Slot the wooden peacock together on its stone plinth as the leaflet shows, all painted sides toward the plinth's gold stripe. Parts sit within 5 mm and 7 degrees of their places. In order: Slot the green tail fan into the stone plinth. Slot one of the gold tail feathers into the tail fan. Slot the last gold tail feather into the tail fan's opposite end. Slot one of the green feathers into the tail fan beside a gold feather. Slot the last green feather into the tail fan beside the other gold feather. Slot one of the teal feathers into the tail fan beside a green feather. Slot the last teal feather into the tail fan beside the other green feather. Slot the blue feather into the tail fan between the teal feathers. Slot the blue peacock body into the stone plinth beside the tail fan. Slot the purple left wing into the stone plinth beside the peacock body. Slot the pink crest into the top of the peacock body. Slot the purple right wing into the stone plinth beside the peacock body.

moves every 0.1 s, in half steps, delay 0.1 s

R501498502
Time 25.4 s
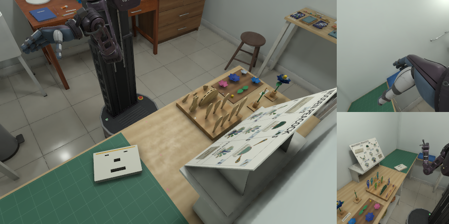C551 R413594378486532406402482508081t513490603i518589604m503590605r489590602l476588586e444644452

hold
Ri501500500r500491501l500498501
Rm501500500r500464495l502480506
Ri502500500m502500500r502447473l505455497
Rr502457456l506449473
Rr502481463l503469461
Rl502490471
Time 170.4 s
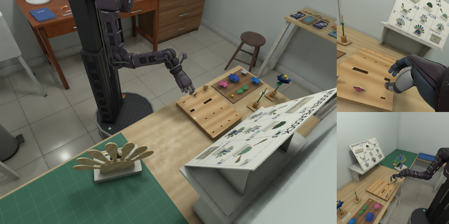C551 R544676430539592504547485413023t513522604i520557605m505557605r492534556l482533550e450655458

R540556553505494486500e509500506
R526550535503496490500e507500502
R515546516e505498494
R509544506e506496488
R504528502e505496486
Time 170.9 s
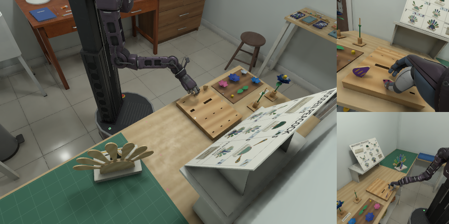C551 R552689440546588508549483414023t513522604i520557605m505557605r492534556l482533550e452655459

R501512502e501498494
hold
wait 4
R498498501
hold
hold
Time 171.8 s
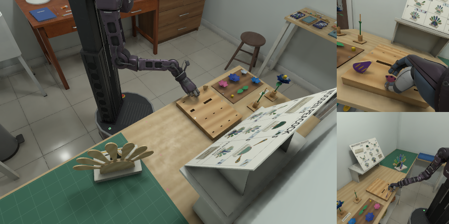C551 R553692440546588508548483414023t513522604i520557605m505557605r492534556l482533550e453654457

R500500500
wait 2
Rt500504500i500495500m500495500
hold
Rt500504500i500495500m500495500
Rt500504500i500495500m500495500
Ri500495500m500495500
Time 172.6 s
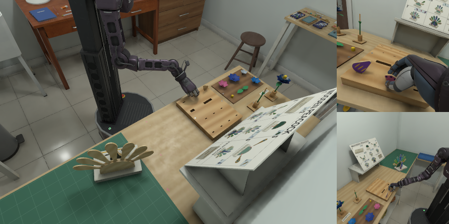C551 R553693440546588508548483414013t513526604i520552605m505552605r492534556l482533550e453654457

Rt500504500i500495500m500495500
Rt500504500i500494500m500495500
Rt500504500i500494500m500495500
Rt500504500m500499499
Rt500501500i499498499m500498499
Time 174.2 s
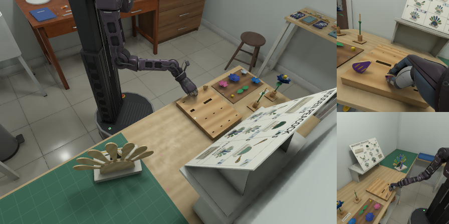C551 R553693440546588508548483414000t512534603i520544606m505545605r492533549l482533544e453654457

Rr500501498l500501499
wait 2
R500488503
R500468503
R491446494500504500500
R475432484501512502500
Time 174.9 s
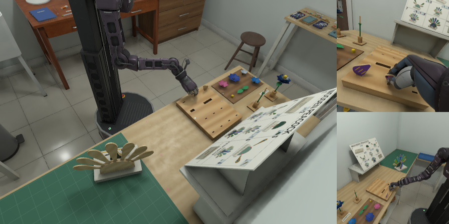C551 R553689440546588508548483414000t512534603i520543606m505545605r492534548l482534543e453654457

R459424468501516502500
R445424456502516503500
R435426446502514503500e462490459
R427432439504514505500
R427438435502512503500
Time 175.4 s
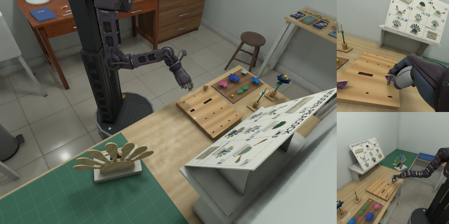C551 R538669428545589504537486408000t512534603i520543606m505544605r492534548l482534543e444653449

R424442432502512503500
R425446429502510503500
R423452427502510503500
R424456425501510502500e439466456
R424460425501510502500
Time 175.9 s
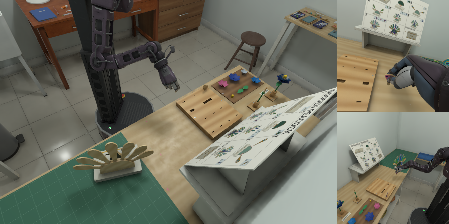C551 R521657412543590503529489405000t512534603i520543606m505544605r492534548l482534543e434648441

R423464423501508502500
R422470419498508501500e424444455
R422474416498508501500e412424446
R423476417498508501500t507536475i493476486r500501499l500501500e422430463
R425480416497506500500e439452488
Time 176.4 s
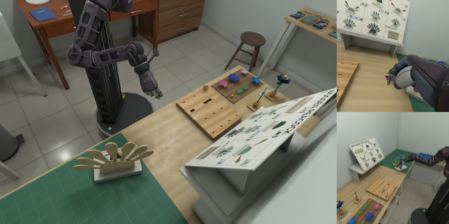C551 R499648389543590500522489403000t512534603i520543606m505544605r492535548l482534543e412632428

R425486416497506500500e451468502
R427490415497506500500e462478506
R425494413497506500500e473486508
R426502411494506499500e479486506
R429508411494506499500
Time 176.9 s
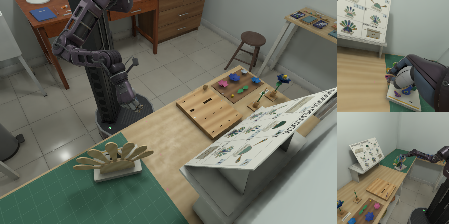C551 R482646369544590497518488403000t513534603i520543606m505544605r492535547l482535543e404627429

R431514411494506499500
R433520413493506498500
R439528418493504498500
R449536431493504498500
R464540449
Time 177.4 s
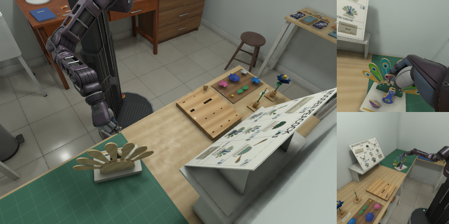C551 R465651346545589491515483403000t513534603i520543606m505544605r492535547l482535543e401623428

R481542472
R494534489
hold
R502504503
hold
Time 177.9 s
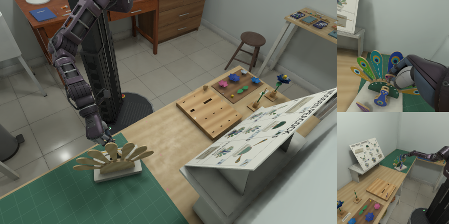C551 R461659341546588489513481403000t513534603i520543606m505544605r492535547l482535543e403623426

hold
hold
hold
hold
R505498504
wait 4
R502504503499504498500
R504508505498508497500
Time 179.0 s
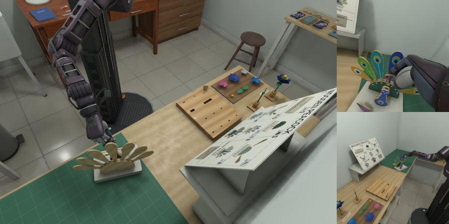C551 R462659341545588489513481403000t513534603i520543606m505544605r492535547l482535543e403623426

R504512505
R502512503
R501512502500502500500
R501510502
R501510502t506536476r499501500
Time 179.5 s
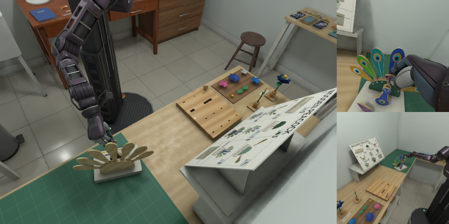C551 R462662341546588487509480402000t513534603i520543606m505544605r492535547l482535543e405626428

R501508502
R503506500
R503506500
R503506500
R502506503
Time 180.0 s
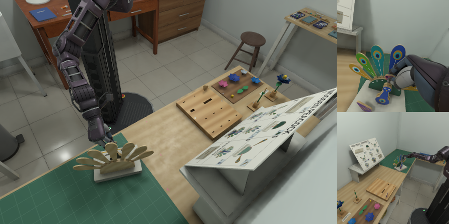C551 R462664341546588486509480402000t513534603i520543606m505544605r491536547l482535543e405627428

R502508503
R502510503
R501512502
R501510502
R501508502
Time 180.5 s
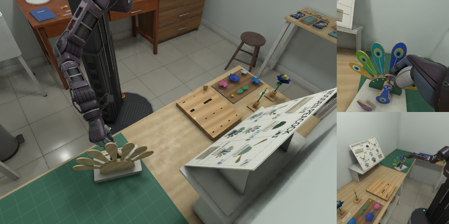C551 R462666341547587486509480402000t513534603i520543606m505544605r491536547l482535543e406627428

hold
hold
hold
Rt504527486i495482491m499484491
R502500503t501509497i499495498m500495498
Rt500499500i500501500m500501500
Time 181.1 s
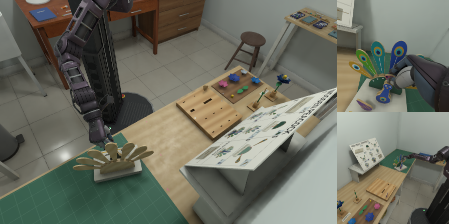C551 R462666341546587486509480402000t513533604i520543606m505544606r491536547l482535543e406628428

R501496502t500497500i500503500m500503500
R498480504t500496499i500506499m500505499
R496462505t500488500i500514499m500512499r500500503l500499503
R505458514498498504500t500490501i500512500m500510500
R520468523498496507500t500494501i500507500m500506500r501497504l501498503
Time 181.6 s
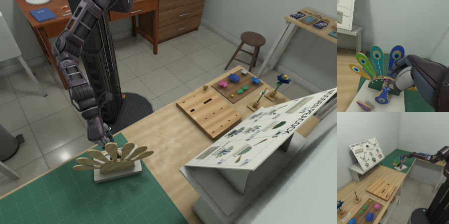C551 R461662341546588486509480402016t513525604i520554605m505554605r491536549l481534545e405627428

R544480542496494511500i500501500r500498504l501499503
R567492560492492513500t500501500r500500503
R584498572494492515500r500501503l500499502e521530514
R589502579494492515500r500500502l500500501
R590504580494492515500l500500501
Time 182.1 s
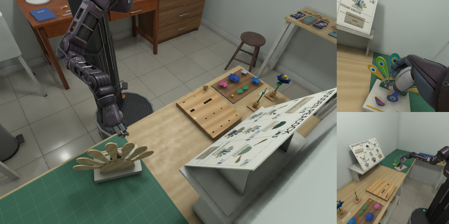C551 R475659354537591484517477404022t513522604i520557605m505557605r492535554l482532549e406631431

R589508583494492515500
R589508583494490512500r500500501
R588510584494490512500
R587510583494492512500l501500501e554528505
R585510584495492514500
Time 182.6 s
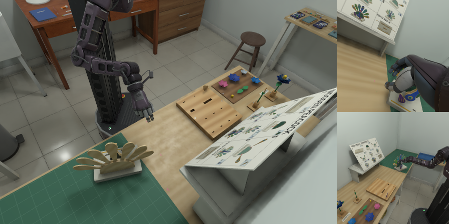C551 R498662376527594481527473407022t512522604i520557605m505557605r492534555l482533550e420641435

R586510585497492512500
R585512587496492511500
R585512587496492511500
R582512586496492511500e579530536
R582514586496492511500e589536563
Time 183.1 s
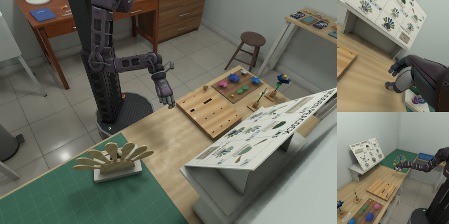C551 R519665397518596478535473411022t512522604i520557605m505557605r492534556l482533550e438649440

R580514587496494511500e594536589
R581514589496492511500e593528595
R581514589496492511500e585514587
R579516589496492511500e577504573
R579518589496492511500e573496568
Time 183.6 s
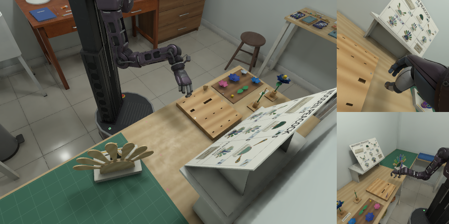C551 R537668417511596475543473414022t512522604i520557605m505557605r492534556l482533550e456654458

R576520588494492509500e569490576
R578520591494492509500e567484567
R577522593496492511500e564478539
R574526589494490512500e563474518
R569532583495490514500e562470513
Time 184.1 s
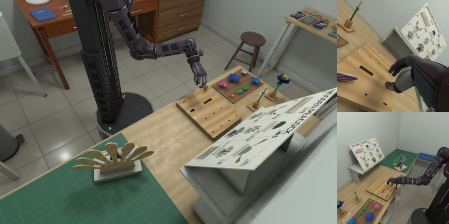C551 R558674441502596471552474419022t512522604i520557605m505557605r492534556l482533550e477650474

R564538579495490514500e564466512
R547544560495490514500e552468503
R528548534494490512500e538474494
R510552510e520484487
R502548499e510494490
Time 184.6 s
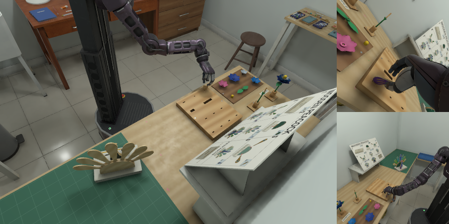C551 R569684453495594466560476424022t512522604i520557605m505557605r492534556l482533550e488643475

R498530497
hold
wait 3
R498500501
R496500501
hold
